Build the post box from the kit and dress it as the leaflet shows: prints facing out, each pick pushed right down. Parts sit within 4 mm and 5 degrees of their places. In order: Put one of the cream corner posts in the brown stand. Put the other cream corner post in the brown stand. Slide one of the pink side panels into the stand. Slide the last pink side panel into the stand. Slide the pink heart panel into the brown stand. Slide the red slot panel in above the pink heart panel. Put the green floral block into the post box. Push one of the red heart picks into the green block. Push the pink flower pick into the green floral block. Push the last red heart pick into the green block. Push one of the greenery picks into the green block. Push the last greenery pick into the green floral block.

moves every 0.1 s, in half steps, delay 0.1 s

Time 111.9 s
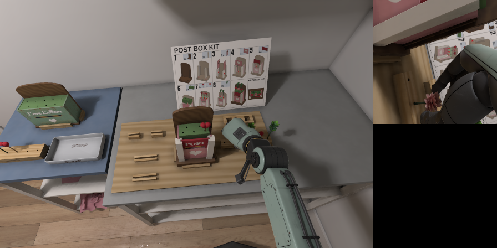C554 R541654346531585542437485576018t520530648i520582650m508552589r487548579e548593217

Rt500503500i500496500
Ri500496500
Rt500503500i500496500
Rt500501500i500498500
Rt500505499i500495499m500500497r500501497
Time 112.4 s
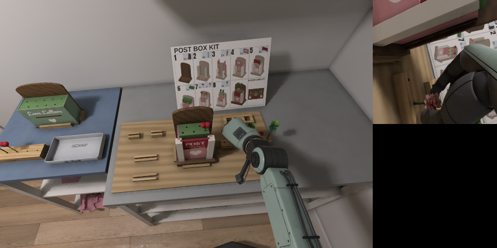C554 R541654346531585542437485576014t520532649i521578650m508552589r487548579e548593217

Rt500506499i500494498m500500496r500500496
Rt500508498i501492498
Rm500500496r500500497
Rt501508498m500500496r500500497
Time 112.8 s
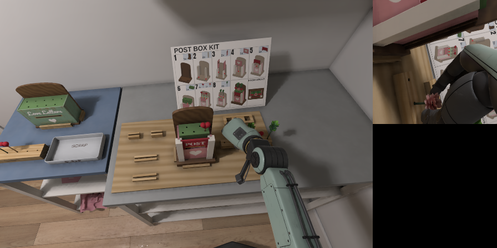C554 R541654346531585542437485576012t519533648i521577650m508552586r487548576e548593217

Rm500500496r500500497
R498498501t501507499m500500496r500501497
R495496504t501506499i501494499m500500496r500501497
R497484505r500501497
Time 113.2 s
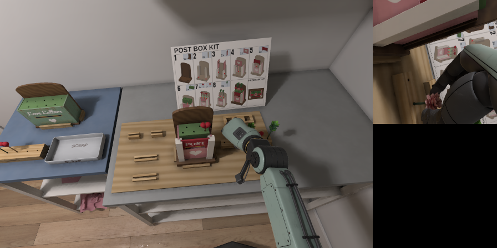C554 R541654346531585542437485577012t520533648i521577650m508552580r487549572e548593217

R498466504i500496499m500501498r500501498
R496452498t500505499
R491446489m500501500r500501500
R481438477
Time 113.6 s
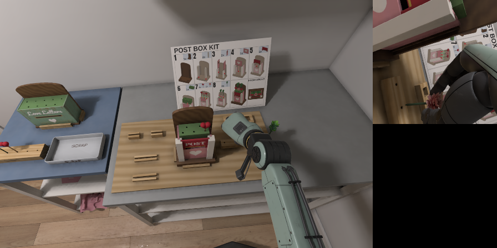C554 R540646346531585542437485576011t520534648i521576650m508553578r487550569e548593216

R469428466500502500500
R458422459500504500500
R453420459
R450418461499504498500
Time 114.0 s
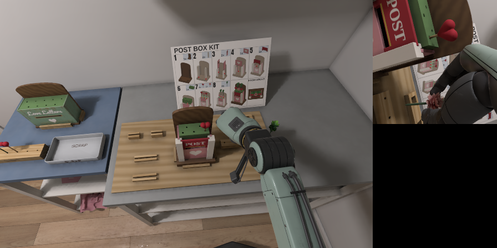C554 R533630339532585542438485577011t519534648i521576650m508553578r487551570e549593210

R446418467
R441418473498504501500
R438418481498504501500
R434420492500504500500
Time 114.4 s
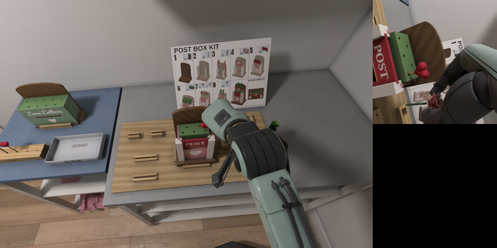C554 R521612331533585541441485579011t519534648i521576650m508553578r487551570e550593208

R427428503500504500500
R428446513497504500500
R433470522
R447504523500502500500
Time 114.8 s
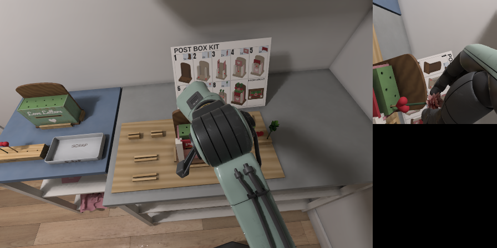C554 R506598332535585540443486581011t519534648i521576650m508553578r487551570e545592220

R466536515
R482550507
R494548502
R500532500
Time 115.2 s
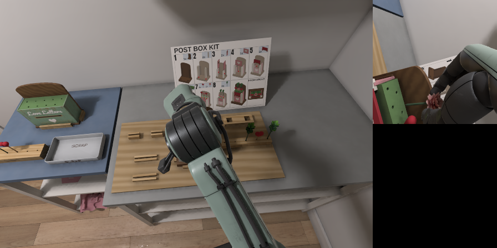C554 R499605335536585539444486581011t519534648i521576650m508553578r487551570e542592224

R500514500
hold
hold
hold
R501504494
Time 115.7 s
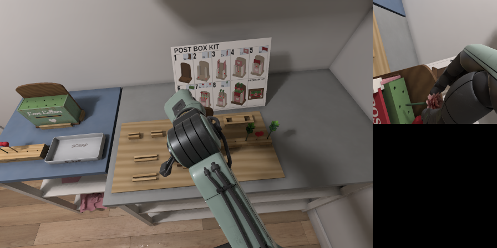C554 R499608335535585539444486581011t519534648i521576650m508553578r487551570e543592223

R501510489
R501512494
R503510503
R504508507
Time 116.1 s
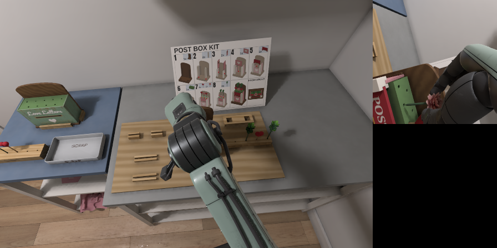C554 R499610334535585540443486581011t519534648i521576650m508553578r487551570e543592221

R502508509
R501506504
R500506500
hold
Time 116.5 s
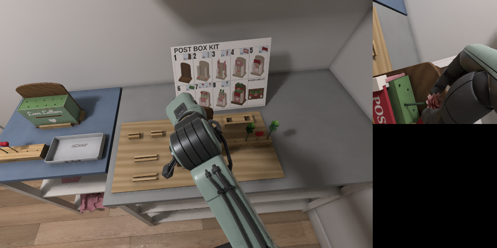C554 R499612336535585539444486581011t519534648i521576650m508553578r487551570e543592221

hold
hold
R500512500t502507499i501494499
R499526498m500500499r500501499
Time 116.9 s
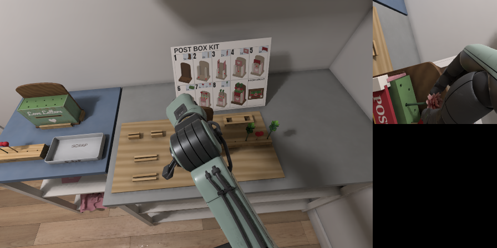C554 R499612335535585540444486581011t519534648i521576650m508553578r487551570e543592221

R499532498t501508498m500500498r500501498
R498528501t500508498i501492498
R500522500
R500514500
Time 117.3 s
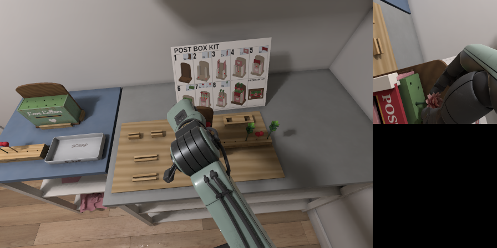C554 R499618335535585539444486581011t520535648i521576650m508553577r487552568e544592220

R500508500
hold
hold
hold
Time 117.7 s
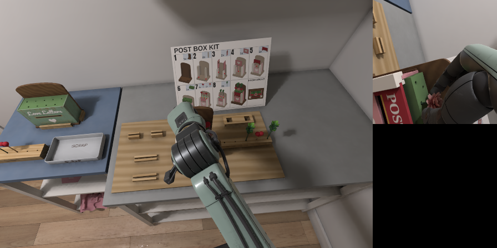C554 R499620335535585540444486581010t520535648i521576650m508553576r487552568e545592219

R500500500t501504499i501496499
R500498500t501500500i500499500
Rt500499500i500501500
R500498500
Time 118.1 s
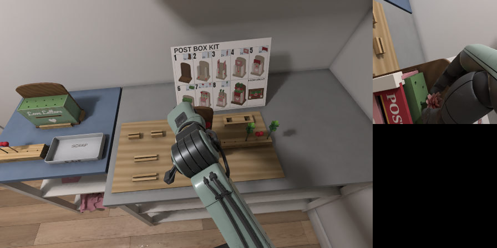C554 R499620335535585539444486581012t520534648i521577650m508553576r487552568e545592219

Rt500499500i500501500
Rt500499500i500501500
Rt500495500i499506500m500500501r500500501
Rt500492500i499508500m500498504r500498505
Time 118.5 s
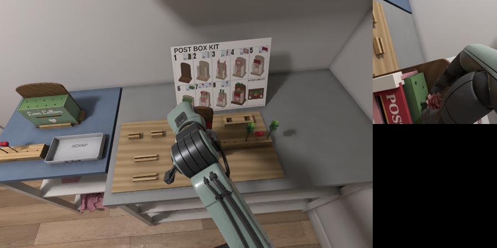C554 R499620335535585539444486581014t520533648i521578650m508553576r487552568e545593219

Rt500494500m500498509r500499506
Rm500498509r500499506
R500496500m500500508r500499506
R500480500m499502504r500499505
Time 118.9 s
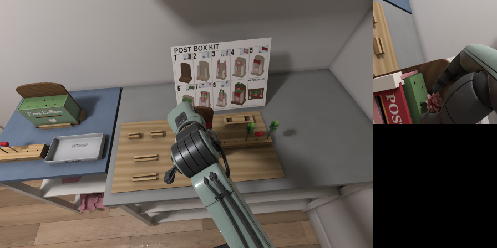C554 R499620335535585540444486581023t520526648i520586650m508551585r487550574e545592219

R503462500500502500500t500502500i500497500m499502504r500499505
R510444502498504501500t500505500i500494500
R524436506500508503500
R554450512501512502500t500504500i500496500
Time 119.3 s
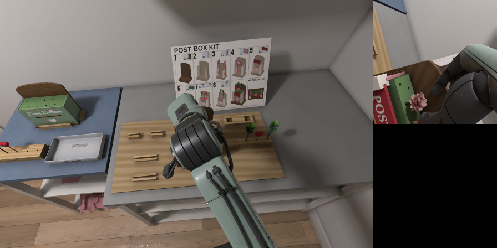C554 R501610336535585539445485582019t520529648i520583650m508553590r487549580e544592221

R584474516500518503500t500499500i500497499
R600498521501522504500t500503500i501494499m500500498r500500498
R604516522503524503500t500501500i500499500m501500500r500499500
R604532522503524503500i500498500
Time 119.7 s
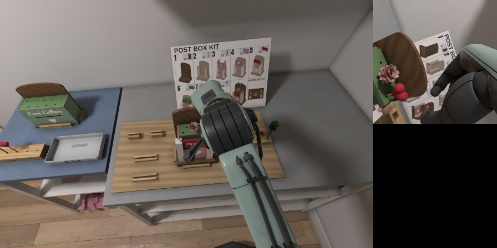C554 R519606339537586534458483589015t520531648i521578650m508553589r487549579e545592221

R599542522503526503500i500503500m500500501r500500501
R595550520503526503500i500502500
R595556520504526505500
R591564518505526503500
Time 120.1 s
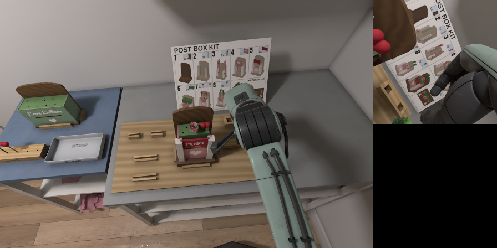C554 R541616344540587528476481595015t520532648i521579650m508553590r487548580e547593219

R585570518504524502500
R572578515504522502500
R560580513504518502500
R538570508503514500500
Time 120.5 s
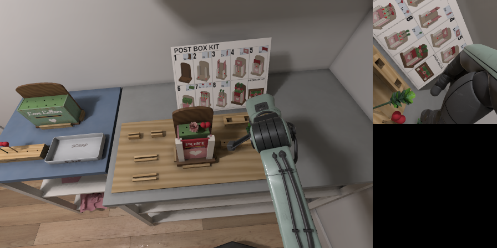C554 R559631347542588522494478597015t520532648i521580650m508553590r487549580e548593219

R518556503503508500500
R503532500503504500500
hold
hold
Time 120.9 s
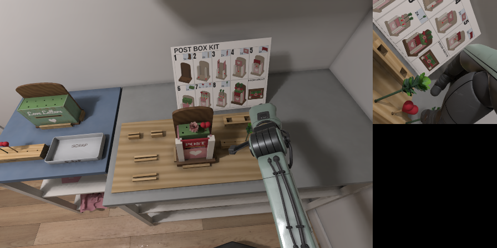C554 R562641348543588521499477597015t520532648i521580650m508553590r487549580e548593220

hold
R500516500
R500530500
R500540500499500498500
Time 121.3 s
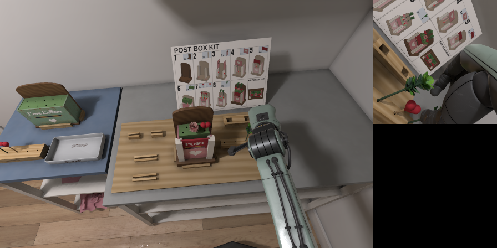C554 R562643348543588521499477597015t520532648i521580650m508553590r487549580e548593220

R500540500
R500536500
R500526500502498499500
R500514500
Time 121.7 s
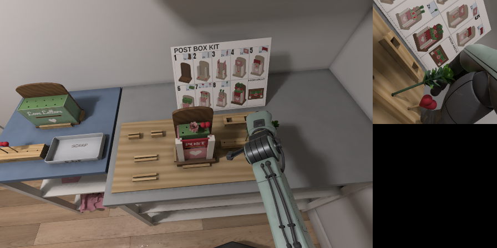C554 R562651348544588521499477597015t520532648i521580650m508553590r487549580e548592221

hold
hold
Rt500501500i500499500
Rt500504500i500496500
hold
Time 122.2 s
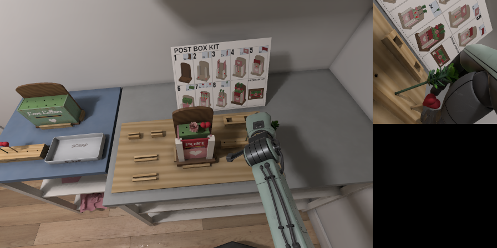C554 R562652348544587522498477597015t520532648i521580650m508553590r487549580e548592221

Rt499504500i500496500
Rt499503500i500496500
Rt499503500i500496500
Rt500503500i500496500
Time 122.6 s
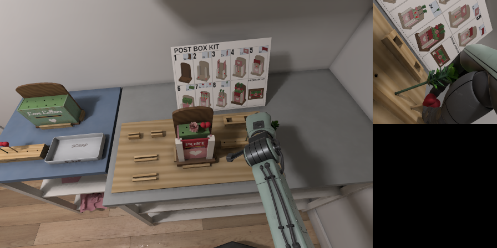C554 R562652348544587522498477597007t519537648i521574650m508553590r487549580e548592221

Rt500504500i500496500
Ri500496500
Rt500504500i500495500
Rt500501500i500498500
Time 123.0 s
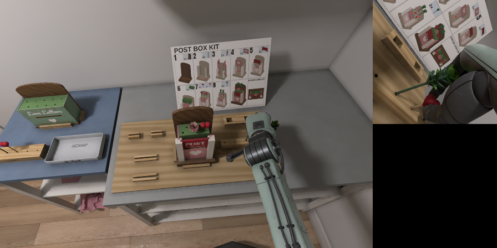C554 R562652348544587522498477597002t519540649i521570650m508553590r487549580e548592221

Rt501504499i501495498m500500499r500500498
Rt501508497i501492496m500500496r500500496
Rt501510497i501491497
Rt501510497i501491497m500500496r500500496
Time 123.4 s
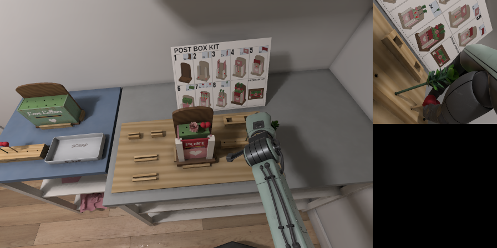C554 R562652348544587522498477597000t519541648i522569650m508553587r487549577e548592221

Rm500500496r500500497
Rm500500496r500500497
Rm500500496r500500497
hold
